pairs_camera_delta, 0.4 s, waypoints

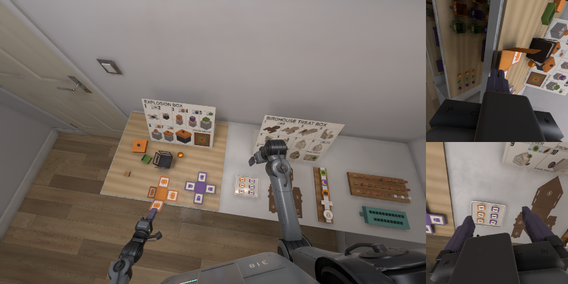R 247 101 806, 0 36 93, 98 -19 7, 94. L -327 384 855, 11 -47 87, 9 -87 -48, 1. Base. Camera 989, 0 -36 -93

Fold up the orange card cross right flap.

R: position x=+0 y=+0 z=+0 | L: position x=+3 y=-32 z=-11 rotation rx=-22.0 ry=-3.0 rz=+1.1 grip=-1 | base forward=+0 left=+0 turn_left=+0.0
